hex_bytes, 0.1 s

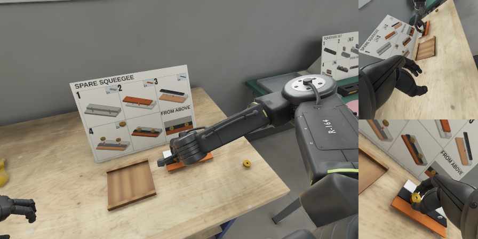R -10 507 341, 0 100 1, -27 -1 96, 17, tips 11 25 104, 20 56 105, 4 54 104, -8 34 52, -17 33 46. L -353 411 97, 0 100 0, -57 0 -82, 34, tips 12 -16 104, 20 -62 105, 5 -62 105, -8 -34 56, -18 -33 50. Base. Head -20 43. Camera 1422, 0 68 73, 100 0 0

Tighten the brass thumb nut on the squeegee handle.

80E8018027FF80195FF8B800800800800800800800800800800800800800800800800800800800800800951800800800800800800800800800800800800800800800800800800800800
